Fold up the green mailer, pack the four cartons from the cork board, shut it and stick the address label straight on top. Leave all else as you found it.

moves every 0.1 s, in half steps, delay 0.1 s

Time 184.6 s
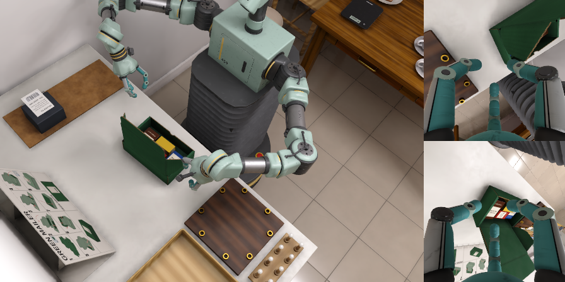C560 R458830488538588471572453450047t500468647i527515647m473516647e435794573 L517826399473591532423460549047t500531646i527484647m473484647e601784399

R422482435476458509500 L473496495515474504500
R440484404476460509500 L473498495516474506500
R455486382476460509500 L474498496516474506500
R462488370475462507500 L476498496516474506500
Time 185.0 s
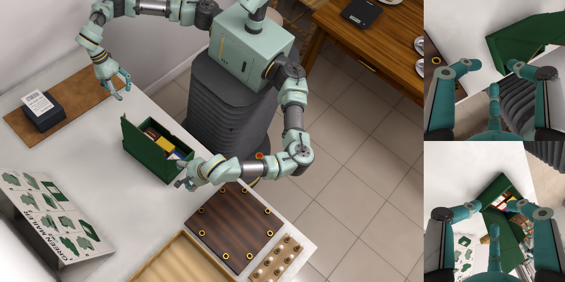C560 R445827478542586469583450474047t500468647i527515647m473516647e434795565 L512826398466587535418454534047t500531646i527484647m473484647e599786398

R467488366473462508500 L476496496516474506500
R471490370475464507500 L476496496515476504500
R481492405481472507500 L481498498512482503500
hold
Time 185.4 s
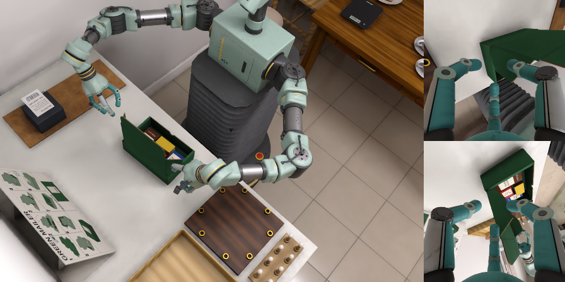C560 R440826458546583467587451498047t500468647i527515647m473516647e436797544 L508826397459583537415450519047t500531646i527484647m473484647e598789398

R497496479
hold
hold
hold
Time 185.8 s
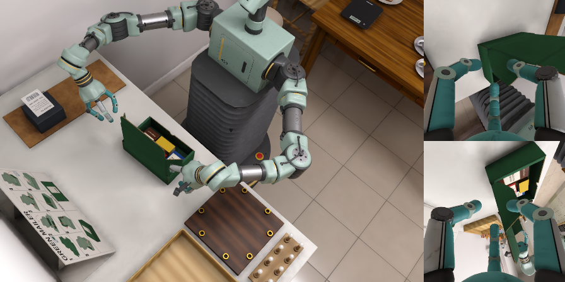C560 R439826453546582467588452504047t500468647i527515647m473516647e439796535 L507826397458582538415449515047t500531646i527484647m473484647e598790398

hold
hold
R503498503 L502496504
R505498502 L500496504
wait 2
